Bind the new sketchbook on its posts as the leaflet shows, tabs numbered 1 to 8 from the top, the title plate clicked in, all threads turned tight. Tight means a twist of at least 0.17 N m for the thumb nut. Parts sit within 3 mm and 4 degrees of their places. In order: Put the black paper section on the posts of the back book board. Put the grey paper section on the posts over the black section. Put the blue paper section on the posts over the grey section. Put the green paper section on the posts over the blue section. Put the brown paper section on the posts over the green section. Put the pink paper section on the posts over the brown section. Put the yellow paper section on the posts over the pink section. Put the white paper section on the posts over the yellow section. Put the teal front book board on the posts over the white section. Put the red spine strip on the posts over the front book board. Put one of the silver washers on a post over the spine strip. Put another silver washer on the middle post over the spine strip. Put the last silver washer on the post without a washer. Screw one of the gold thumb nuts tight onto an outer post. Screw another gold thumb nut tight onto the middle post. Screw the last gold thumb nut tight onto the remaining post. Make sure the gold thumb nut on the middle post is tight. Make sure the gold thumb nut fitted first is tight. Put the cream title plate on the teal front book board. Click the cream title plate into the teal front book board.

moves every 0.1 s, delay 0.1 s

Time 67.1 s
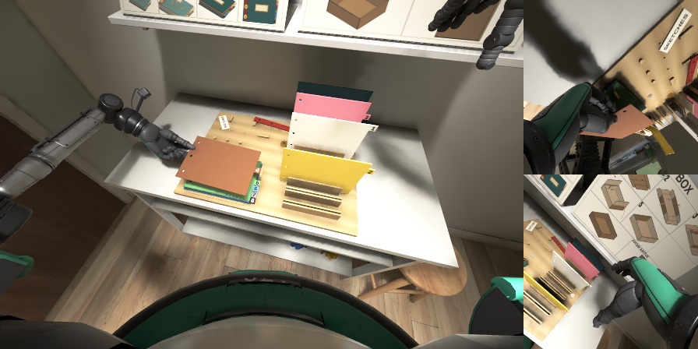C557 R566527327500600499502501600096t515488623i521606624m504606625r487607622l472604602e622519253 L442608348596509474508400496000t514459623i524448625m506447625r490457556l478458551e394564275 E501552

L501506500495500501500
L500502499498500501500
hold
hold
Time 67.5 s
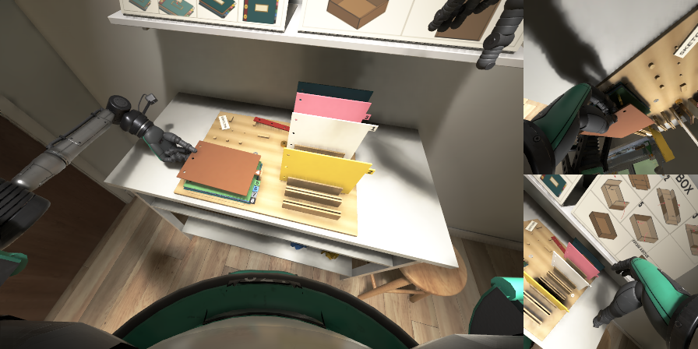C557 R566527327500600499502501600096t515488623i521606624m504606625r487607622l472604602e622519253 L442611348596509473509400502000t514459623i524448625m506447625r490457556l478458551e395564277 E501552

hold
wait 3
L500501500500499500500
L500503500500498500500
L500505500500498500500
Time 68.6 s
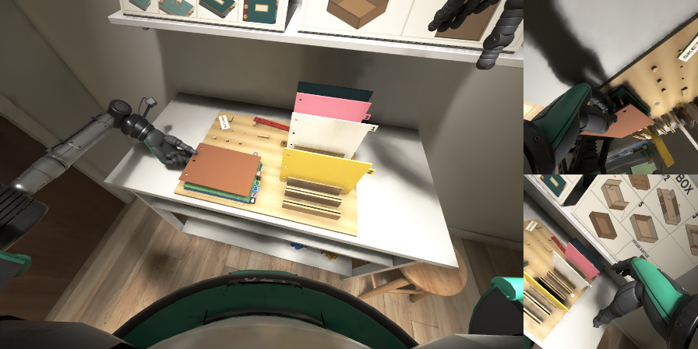C557 R566527327500600499502501600096t515488623i521606624m504606625r487607622l472604602e622519253 L442614348597509476510400501000t514459623i524448625m506447625r490457556l478458551e395565276 E501552

L500503500
hold
hold
L500500500
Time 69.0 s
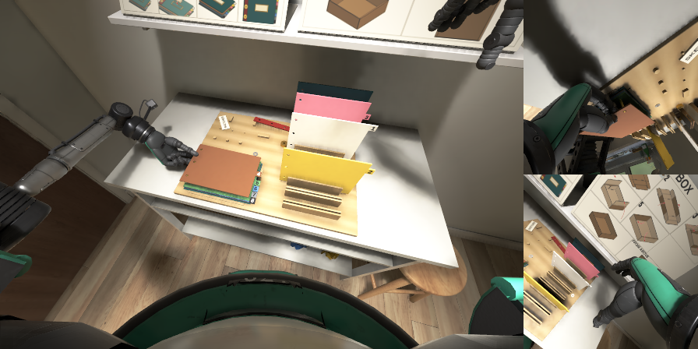C557 R566527327500600499502501600096t515488623i521606624m504606625r487607622l472604602e622519253 L442615348597509477509400502000t514459623i524448625m506447625r490457556l478458551e395566276 E501552

hold
hold
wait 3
L500499500501500503500
L501500500502500507500
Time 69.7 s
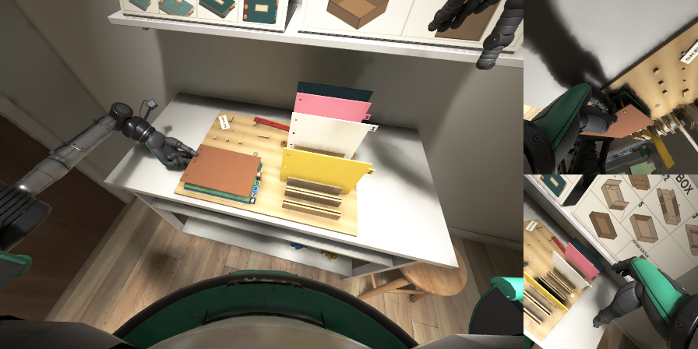C557 R566527327500600499502501600096t515488623i521606624m504606625r487607622l472604602e622519253 L442615348597509477510400501000t514459623i524448625m506447625r490457556l478458551e395565276 E501552

L501500499503500511500
L501500499503499515500
L501500499504499518500e489488497
L501501499504500519500
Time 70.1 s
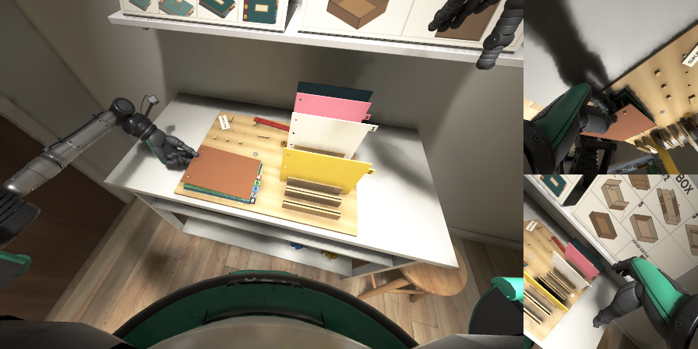C557 R566527327500600499502501600096t515488623i521606624m504606625r487607622l472604602e622519253 L443616348594524478524403498000t514459623i524448625m506447625r490457556l478458551e392564274 E501552

L501501499505500518500t509455469i493527484m498526482
L502500500505500517500
L501500500503500514500
L501500500502500509500
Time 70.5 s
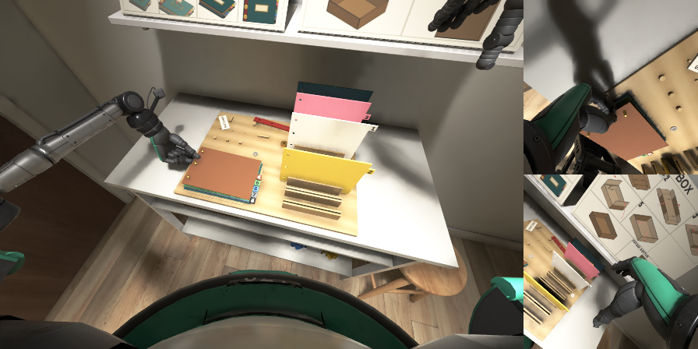C557 R566527327500600499502501600096t515488623i521606624m504606625r487607622l472604602e622519253 L443617348583552481551414492000t514458623i523447626m506446626r490457556l478458551e389559274 E501552

L501500500501500505500
Lt509457470i493529483m497528480
hold
hold
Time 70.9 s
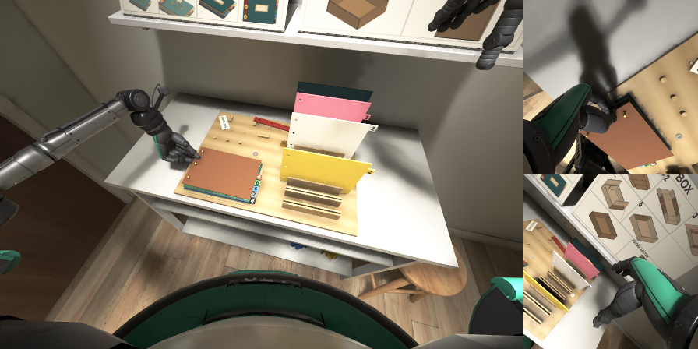C557 R566527327500600499502501600096t515488623i521606624m504606625r487607622l472604602e622519253 L443617348580556481556418491000t514458623i523447626m507446626r490457556l478458551e389559274 E501552

Lt504476489i496516493m498515491
L499500500t500501500i500501500m499500500
L496499501500500500500i501499500m499499500
L493498502t500501500i502499500m498499500
L490497503t500500499i500499499m499498499
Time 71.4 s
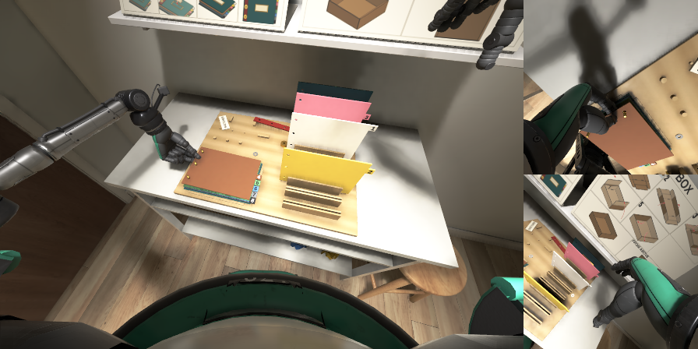C557 R566527327500600499502501600096t515488623i521606624m504606625r487607622l472604602e622519253 L442617348581556481556417491002t514461624i523444626m507444627r490457556l478458551e389558274 E501552

L488494503501500500500t500501499i500498499m499498499
L488486504503500499500t501508500i500493499m499492499r500502504l500501503
L492478505505502497500t501507501m500494499r500501503
L500478506510503495500i500496500r500502507l501502506
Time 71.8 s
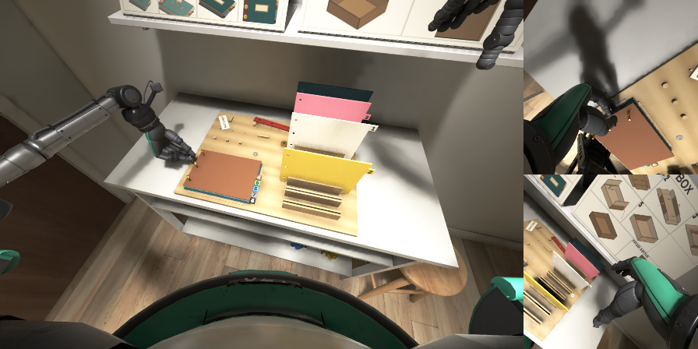C557 R566527327500600499502501600096t515488623i521606624m504606625r487607622l472604602e622519253 L437613349581556482555417489011t514465623i523440625m506439626r490458558l478459552e387556273 E501552

L508482506514505493500t500502501r500501504l500501503
L510486505516505492500t500501501m500501500r500500504
L511486506516505492500r500500502l500500502
L511486506516505492500r500500502
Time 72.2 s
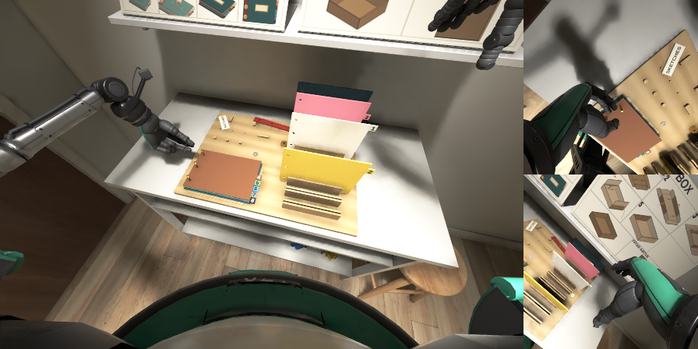C557 R566527327500600499502501600096t515488623i521606624m504606625r487607622l472604602e622519253 L440605352585551487545417469016t515469624i523438625m506437625r490459563l478460556e383556268 E501552

L512486506517505491500r500500502
L511486507517505491500r500500501l501500502
L511486507516505492500r500501501e495499492
L511486506516505492500r500501501
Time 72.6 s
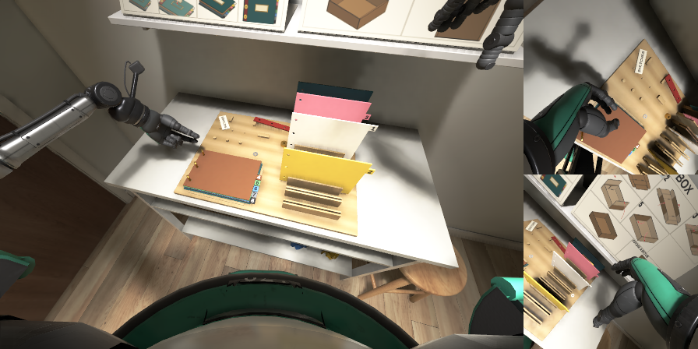C557 R566527327500600499502501600096t515488623i521606624m504606625r487607622l472604602e622519253 L445599355590543492533423446016t515469625i523438625m506438625r490459565l479460559e381556264 E501552

L512486506516505491500l500501501
L513487507516506491500
L514488508516506492500
L520490509517505492500
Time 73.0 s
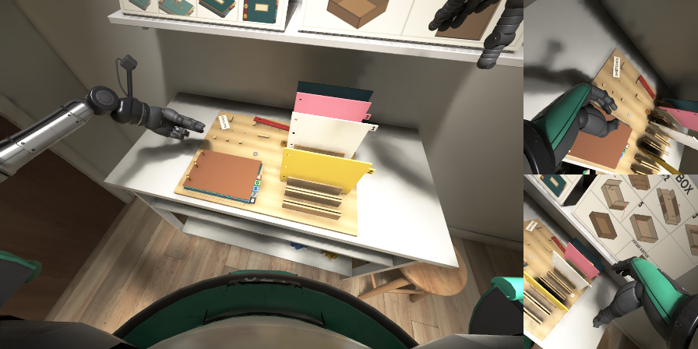C557 R566527327500600499502501600096t515488623i521606624m504606625r487607622l472604602e622519253 L450593359594534493519435426016t515469625i523438625m506438625r490460566l479461560e382558263 E501552

L528492510516505491500
L538495513516505491500
L545498515516505492500
L550501516515504493500
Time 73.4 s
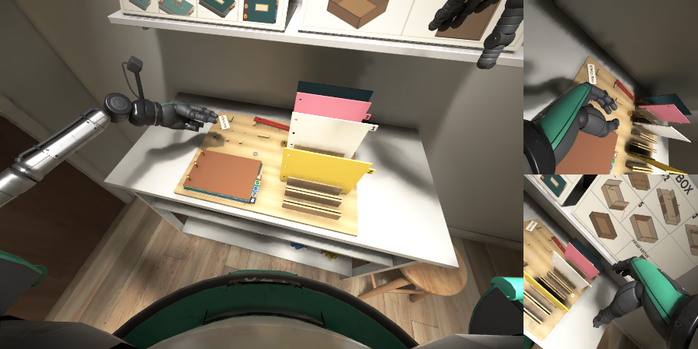C557 R566527327500600499502501600096t515488623i521606624m504606625r487607622l472604602e622519253 L464590364597525493506453412016t515469625i523438625m506438625r490460566l479461560e389567266 E501552

L552502516514504493500
L553502516514504493500
L553502516514504493500e545521519
L552502517514504493500e549518518
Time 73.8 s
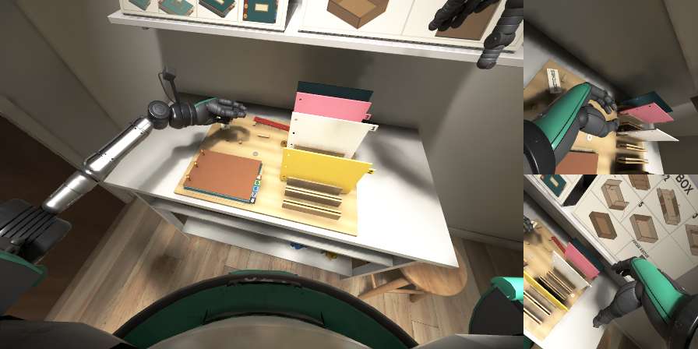C557 R566527327500600499502501600096t515488623i521606624m504606625r487607622l472604602e622519253 L485591370598517491496472404016t515468625i523438625m506438625r490460566l479461560e406578274 E501552

L552502517514504493500e555515518
L552503517514504493500e559510518
L551502515513504494500
L544502509509503496500
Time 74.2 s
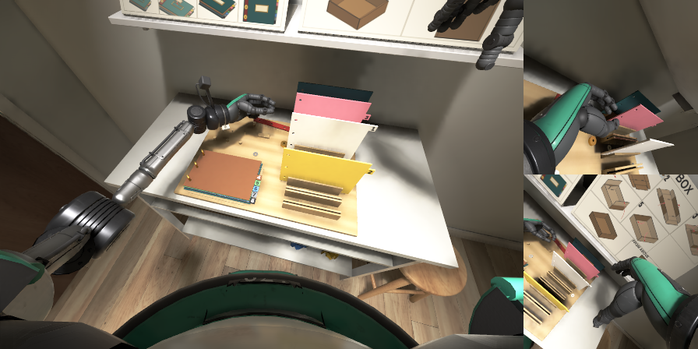C557 R566527327500600499502501600096t515488623i521606624m504606625r487607622l472604602e622519253 L507592378599509487487493401016t515468624i523438625m506438625r490460566l479461560e430582282 E501552

L535502502505501497500
L525501499
L517500498
L508500499
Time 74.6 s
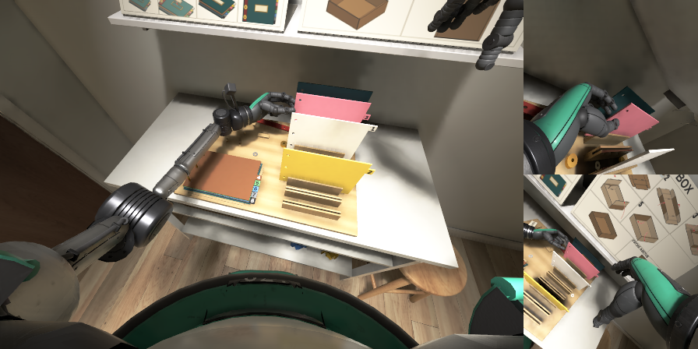C557 R566527327500600499502501600096t515488623i521606624m504606625r487607622l472604602e622519253 L521593379599506485485500401016t515468624i523438625m506438625r490460566l479461560e440582284 E501552

hold
hold
hold
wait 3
L499500499t500495500i500504500m500505500
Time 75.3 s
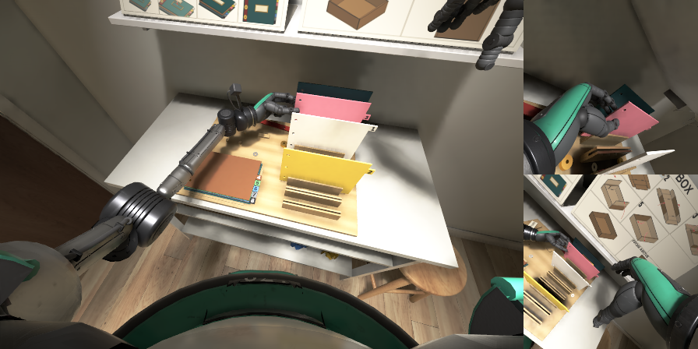C557 R566527327500600499502501600096t515488623i521606624m504606625r487607622l472604602e622519253 L522593379599507486486500401016t515468624i523438625m506438625r490460566l479461560e441582284 E501552

L498500498
Lt500495500i500505500m500505500
Lt500495500i500505500m500505500
Lt500495500i500505500m500505500
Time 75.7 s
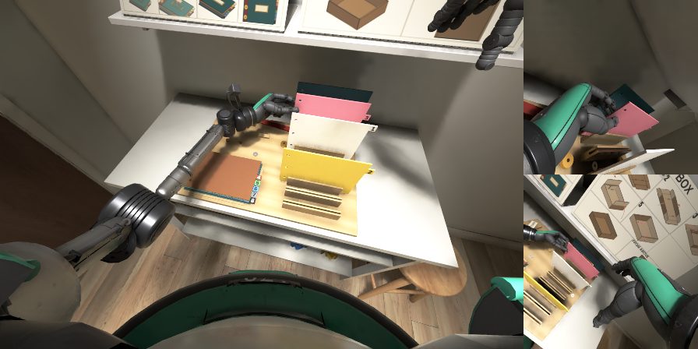C557 R566527327500600499502501600096t515488623i521606624m504606625r487607622l472604602e622519253 L522593378599507486486500401004t515463625i524443625m506444625r490460566l479461560e440582283 E501552

Lt500495500i500505500m500503500
Lt500498499i500503500
Lt502478491i498509496m499510494r500500498l500499498
Lt506461477i495518490m498519488r500500497l501500497
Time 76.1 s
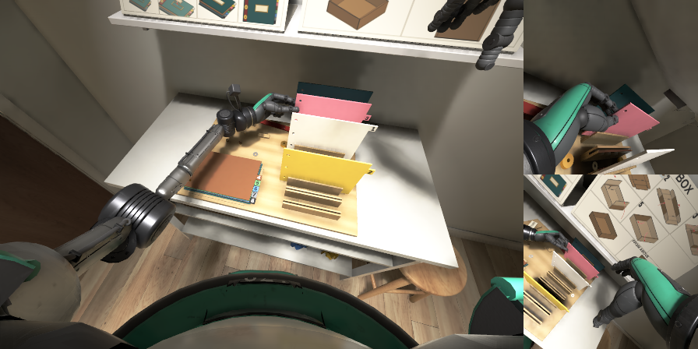C557 R566527327500600499502501600096t515488623i521606624m504606625r487607622l472604602e622519253 L522593378599507486486500401000t515460625i524446626m507446626r490460566l479461560e440582283 E501552

L500498500t509451464i494525485m497525482r500500497l501500497
L498493501t509452465i492524486m497525483r500500497l501499497
L494486502r500500497l501500497
L483482504500500501500i493525486r500500497l500500498
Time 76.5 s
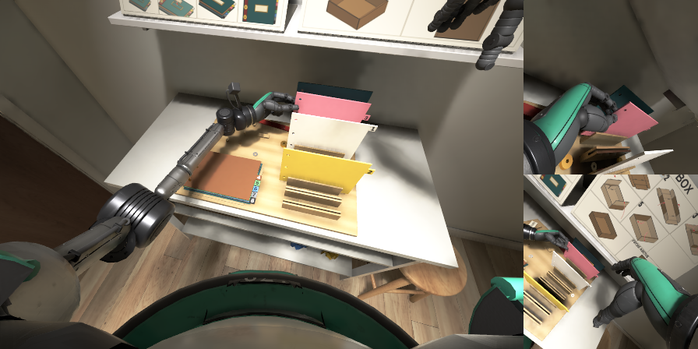C557 R566527327500600499502501600096t515488623i521606624m504606625r487607622l472604602e622519253 L521590379599507486486500401000t515458624i524446625m507446625r490460562l479460555e439582284 E501552

L470481508t509454467r500500497l500500498
L457486511
L449494513m497525484r500499497l500499498
L446500514e481490506
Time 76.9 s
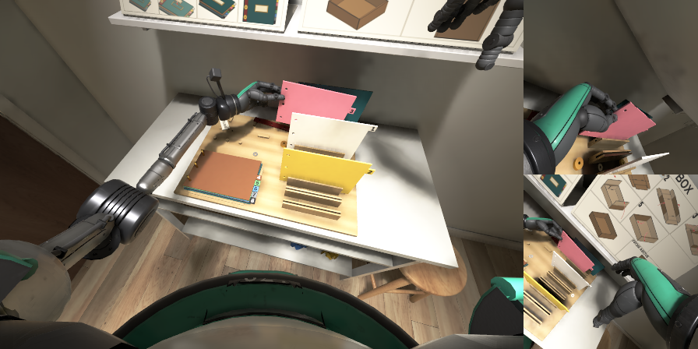C557 R566527327500600499502501600096t515488623i521606624m504606625r487607622l472604602e622519253 L504585383599508486486500401000t515458624i524446625m507446625r490460558l479460553e430580285 E501552

L446500514
L445499515r499499499l500499499
L445500514
L445499514
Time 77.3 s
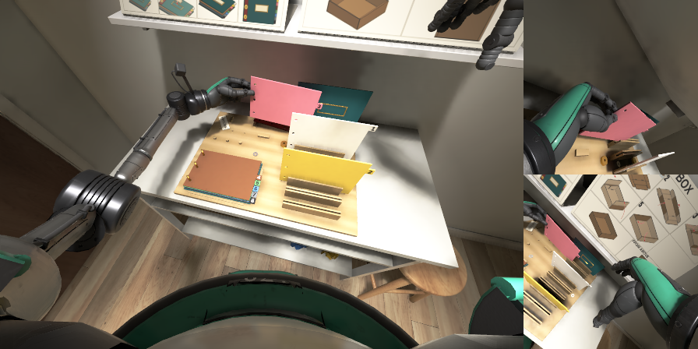C557 R566527327500600499502501600096t515488623i521606624m504606625r487607622l472604602e622519253 L481585389599507486486500401000t515458624i524446625m507446625r490459557l478459552e424574288 E501552

L447500511498500500500i493526485r500498499l500499499
L460501500492500502500
L474502487485500503500
L484503478481499504500
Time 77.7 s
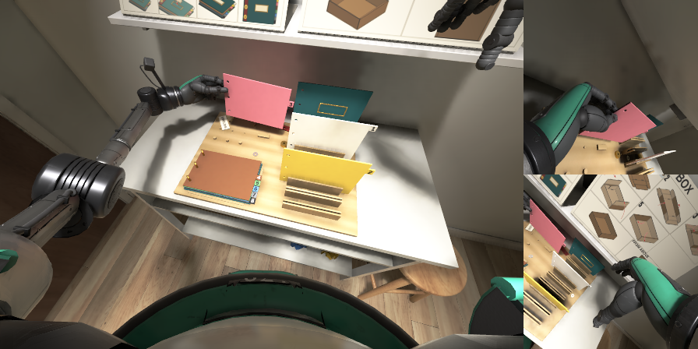C557 R566527327500600499502501600096t515488623i521606624m504606625r487607622l472604602e622519253 L464586389599508485486489402000t515458624i524446625m507446625r490457556l478458551e417570289 E501552

L488502476481499504500e464506476
L489503476481499504500
L489504477481499504500
L489504477481500504500
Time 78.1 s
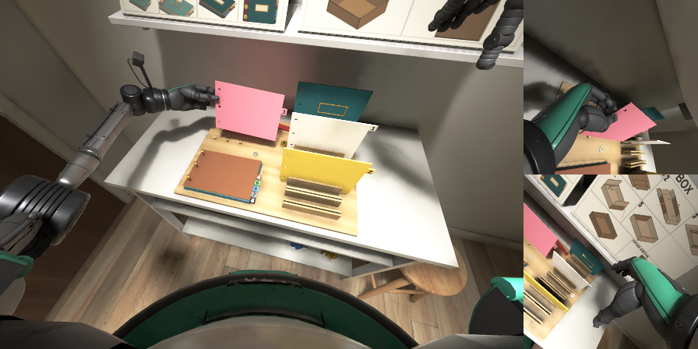C557 R566527327500600499502501600096t515488623i521606624m504606625r487607622l472604602e622519253 L459587379598510485490461408000t515458624i524446625m507446625r490457556l478458551e403571279 E501552

L488504477480500504500
L487506477480500504500
L487508478481499504500
L488509478481499504500
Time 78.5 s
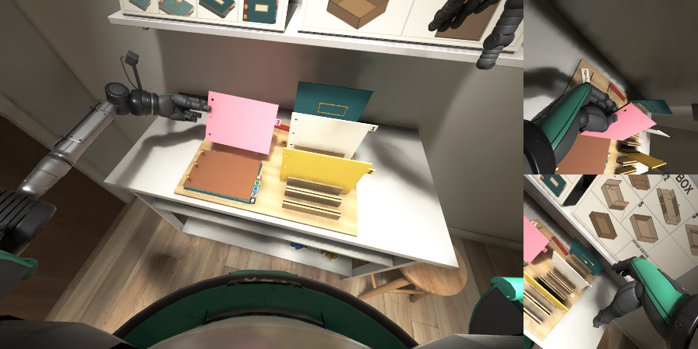C557 R566527327500600499502501600096t515488623i521606624m504606625r487607622l472604602e622519253 L453590369598511483494437423000t515458624i524446625m507446625r490457556l478458551e394567274 E501552

L488509478481500504500
L488510478481500504500
L488510478481500504500
L489512479481500504500
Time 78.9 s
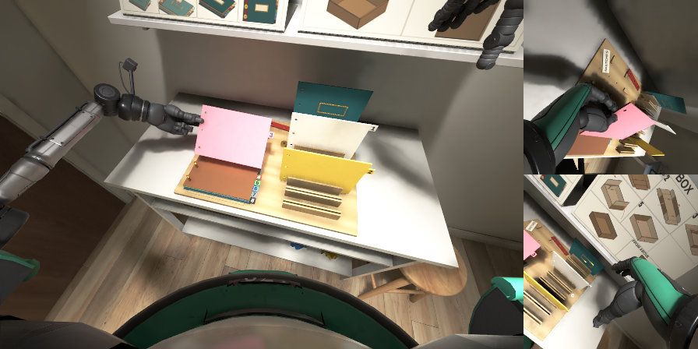C557 R566527327500600499502501600096t515488623i521606624m504606625r487607622l472604602e622519253 L448594360598511481499417444000t515458624i524447625m507446625r490457556l478458551e389564270 E501552

L489513480481500504500
L490514481481500505500
L490515482481500505500
L492517485481499504500
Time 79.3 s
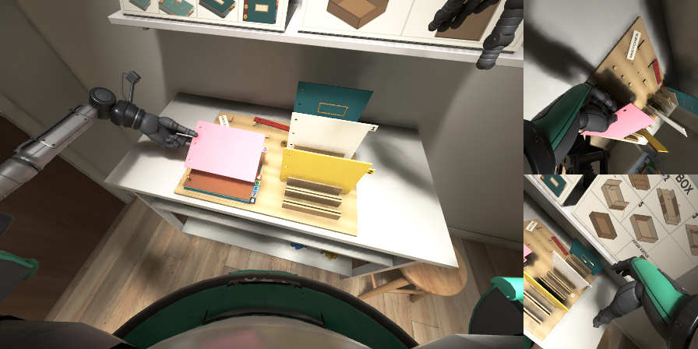C557 R566527327500600499502501600096t515488623i521606624m504606625r487607622l472604602e622519253 L444600352597512479505405469000t515458624i524447625m507446625r490457556l478458551e387562269 E501552

L493518487481499504500
L496519492482500504500e508499512
L498519497484500504500
L500515500488500503500
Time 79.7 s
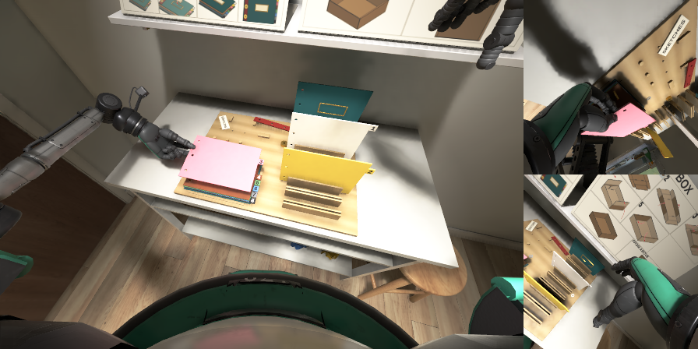C557 R566527327500600499502501600096t515488623i521606624m504606625r487607622l472604602e622519253 L442607348597511477509401492000t515458624i524447625m507446625r490457556l478458551e389562272 E501552

L500509500493500501500
L500503500497500500500
L500501499
hold
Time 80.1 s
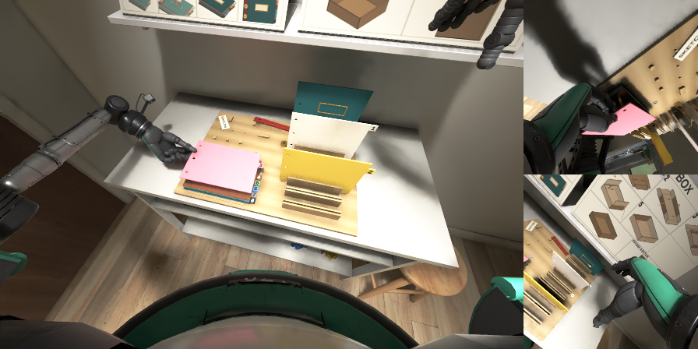C557 R566527327500600499502501600096t515488623i521606624m504606625r487607622l472604602e622519253 L442611348597511476511401501000t515458624i524447625m507446625r490457556l478458551e393563276 E501552

hold
hold
hold
hold
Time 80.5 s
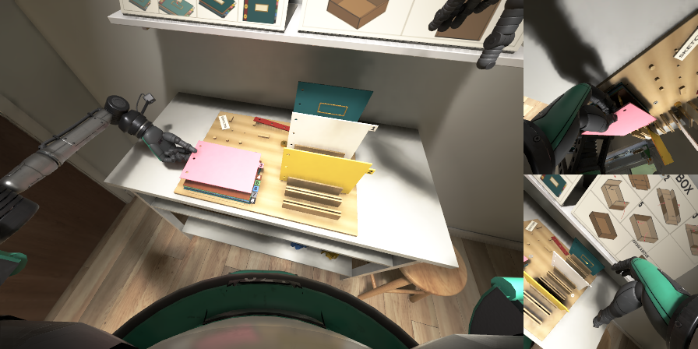C557 R566527327500600499502501600096t515488623i521606624m504606625r487607622l472604602e622519253 L442611348597511476511401501000t515458624i524447625m507446625r490457556l478458551e393563276 E501552

L500501500500502499500
L499502500500503498500
L500502500501503502500
L500500500502502508500
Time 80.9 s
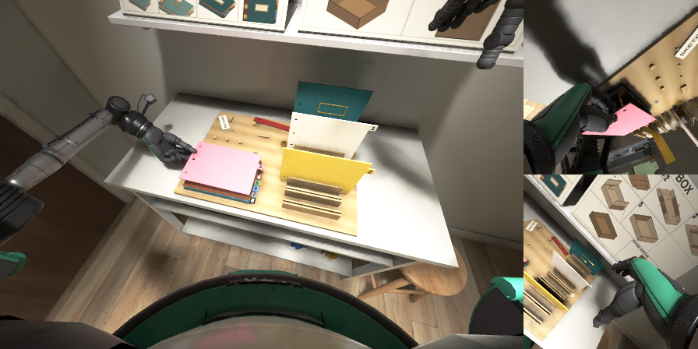C557 R566527327500600499502501600096t515488623i521606624m504606625r487607622l472604602e622519253 L442611348596511473511401500000t515458624i524447625m507446625r490457556l478458551e394563277 E501552

L500498500504501514500
L501497499505501517500
L501497499504500518500
L501497499504500519500
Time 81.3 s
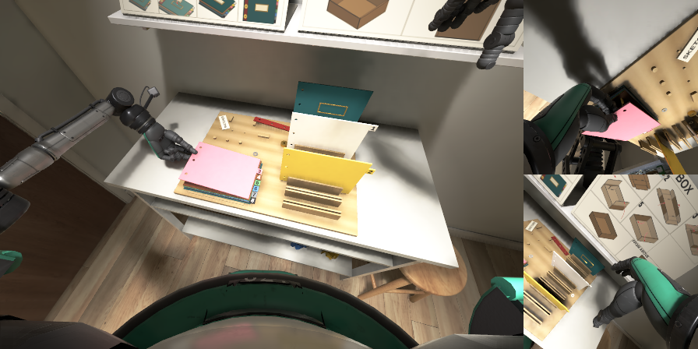C557 R566527327500600499502501600096t515488623i521606624m504606625r487607622l472604602e622519253 L442612348590534473534406494000t515458623i524447625m507446625r490457556l478458551e391559276 E501552

L501498500504500518500i493527484m497526483
L501498500504500516500
L501498500503500512500
L501498499502500507500t509456468m497527481
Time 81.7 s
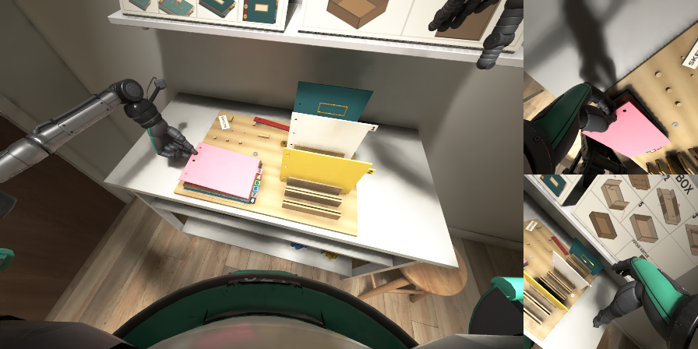C557 R566527327500600499502501600096t515488623i521606624m504606625r487607622l472604602e622519253 L442612348580555476554416490000t514457623i524446625m507445626r490457556l478458551e389556276 E501552

L501500499501500503500
L500500500
L500500500500500501500t510457470i493529483
hold
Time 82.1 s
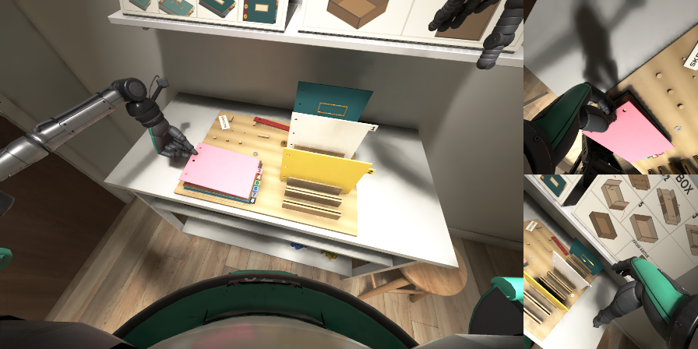C557 R566527327500600499502501600096t515488623i521606624m504606625r487607622l472604602e622519253 L442612348579557476556418489000t514456623i524446625m507445626r490457556l478458551e389556276 E501552

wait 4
L501500500m497528480
L502501500501501500500
L501503500
L500505499500501500500
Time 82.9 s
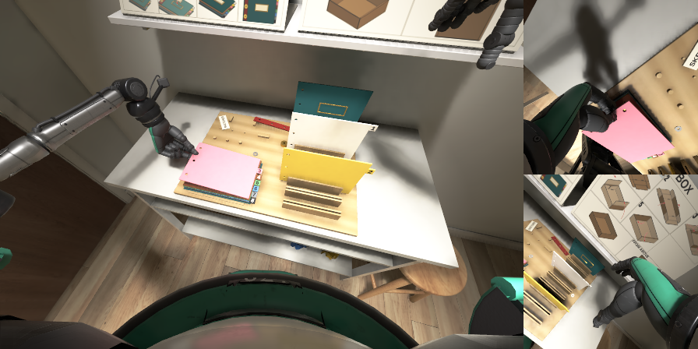C557 R566527327500600499502501600096t515488623i521606624m504606625r487607622l472604602e622519253 L443612348578557476556418488000t515456623i524446625m507445626r490457556l478458551e389556276 E501552

L500506499
L500507500
L500506501
L500504500
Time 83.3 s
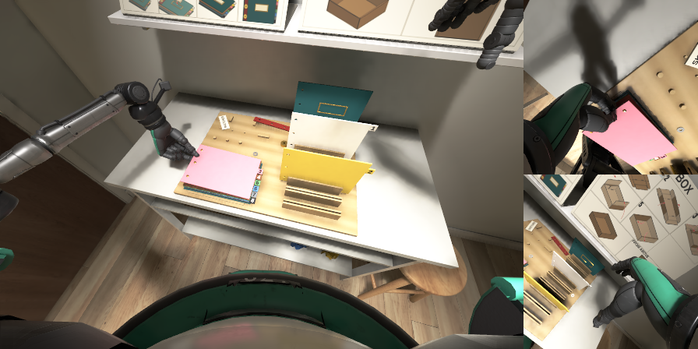C557 R566527327500600499502501600096t515488623i521606624m504606625r487607622l472604602e622519253 L443615348579557475556418489000t515456623i524445626m507445626r490457556l478458551e390557276 E501552

hold
hold
Lt509458471i493529482m497529479
hold
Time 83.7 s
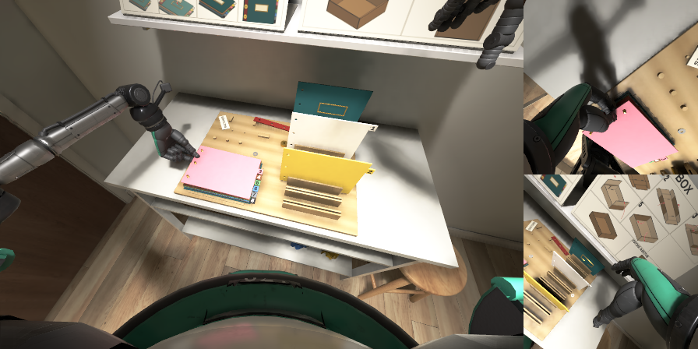C557 R566527327500600499502501600096t515488623i521606624m504606625r487607622l472604602e622519253 L443615347579557475556418489000t515456623i524445626m507445626r490457556l478458551e390557276 E501552

L500500500
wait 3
L498499501500500500500t505476489i496516493m499516491
L496499501t500499500i500501500m500501500
L492499502t501501500i501499500m502499500
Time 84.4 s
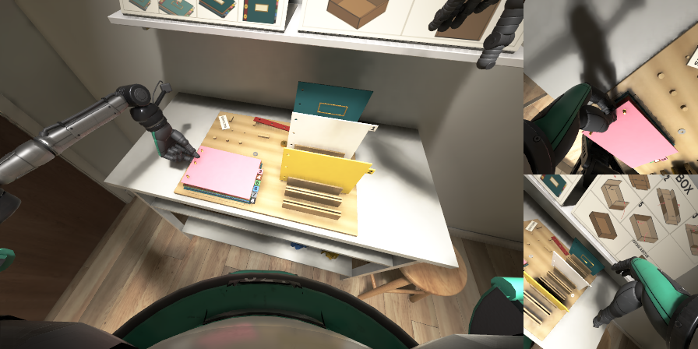C557 R566527327500600499502501600096t515488623i521606624m504606625r487607622l472604602e622519253 L442615348579556475555417489000t513457623i522445626m502445627r490457556l478458551e390557276 E501552

L488497502t502501499i501499499m504499499
L485490504t501500499i500498499m501498499
L486483504501500499500t500501499i500498500m501498500
L493481501506502497500t500509501i501492501m501493500r500501502l500501501
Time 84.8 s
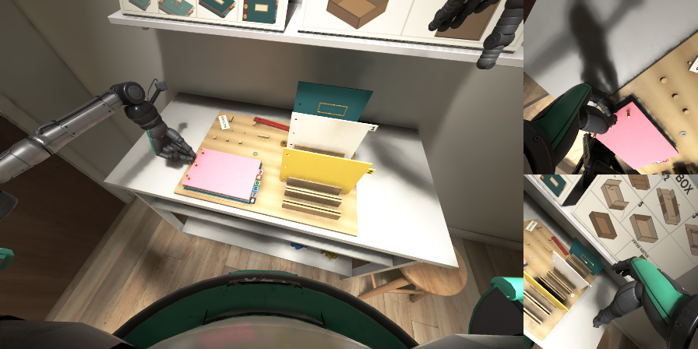C557 R566527327500600499502501600096t515488623i521606624m504606625r487607622l472604602e622519253 L438613349579556475555418488002t514459623i523443625m506442626r490457556l478458551e389556276 E501552

L502483498512504494500i500495500m500495499r500502506l501502505
L506486497515504492500t501507501m500497499r500501504l500502503e483493480
L508488496516504491500r500503504l501502505
L508489496516505491500r500502504l501501504
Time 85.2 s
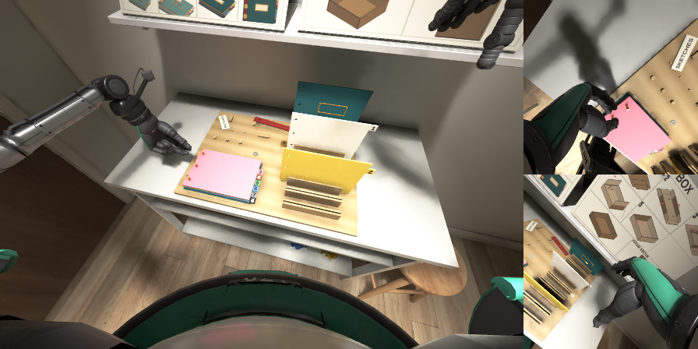C557 R566527327500600499502501600096t515488623i521606624m504606625r487607622l472604602e622519253 L438606349582553481547417471016t515468624i523437625m506437625r490459560l478460555e382553268 E501552

L509489496515505491500m500501500
L509489497515504491500
L509489497516504491500r500499502l500500502
L508489497516505491500
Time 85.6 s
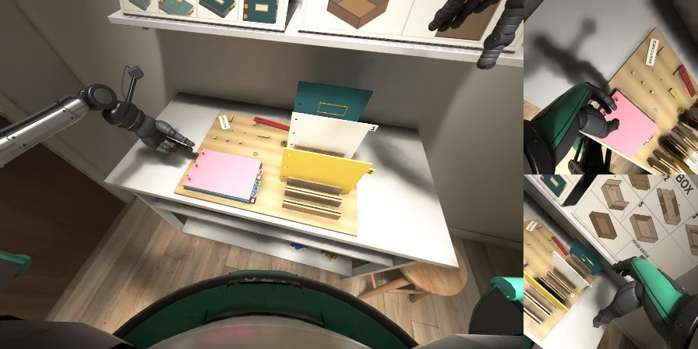C557 R566527327500600499502501600096t515488623i521606624m504606625r487607622l472604602e622519253 L442601348587547487535421450016t515469624i523437625m506438625r490461564l479461558e378551260 E501552

L508490496516505491500l500500501
L508490497516504491500
L510490497516504491500
L513491496515505491500
